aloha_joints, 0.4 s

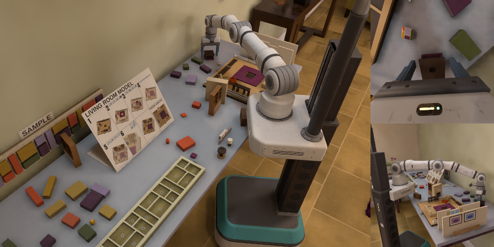R joints 67 81 31 0 68 13, 361 -695 20, 0 0 -100, 98 18 0, 84. Torso joints 572. Base. Camera 382 1147 1102, 5 -73 -68, -100 -8 1
[1.162, 1.419, 0.537, -0.002, 1.190, 0.228, 0.76, 0.572, 0.000, 0.000, 0.000]

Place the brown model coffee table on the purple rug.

[1.164, 1.414, 0.546, 0.007, 1.184, 0.223, 0.51, 0.572, 0.000, 0.000, 0.000]
